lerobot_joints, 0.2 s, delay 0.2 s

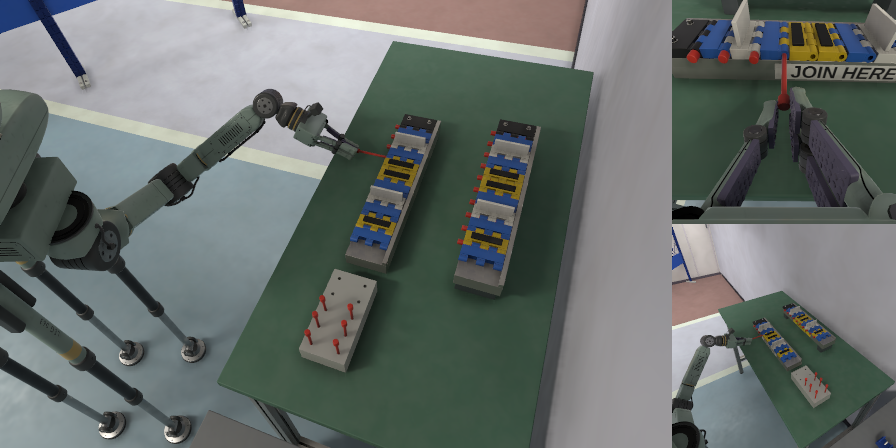R joints -84 57 52 89 92 66 34, 791 359 44, 85 -31 -42, -33 -94 2, 10. Torso joints 588. Base. Camera 874 -586 1035, -9 58 -81, 100 3 -9
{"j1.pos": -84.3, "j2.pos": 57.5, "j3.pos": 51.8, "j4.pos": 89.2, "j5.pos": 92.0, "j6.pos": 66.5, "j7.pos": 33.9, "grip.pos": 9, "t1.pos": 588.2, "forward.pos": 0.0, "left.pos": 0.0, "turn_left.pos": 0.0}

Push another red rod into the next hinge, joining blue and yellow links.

{"j1.pos": -78.4, "j2.pos": 59.7, "j3.pos": 52.3, "j4.pos": 84.6, "j5.pos": 93.6, "j6.pos": 62.8, "j7.pos": 33.0, "grip.pos": 6, "t1.pos": 588.2, "forward.pos": 0.0, "left.pos": 0.0, "turn_left.pos": 0.0}
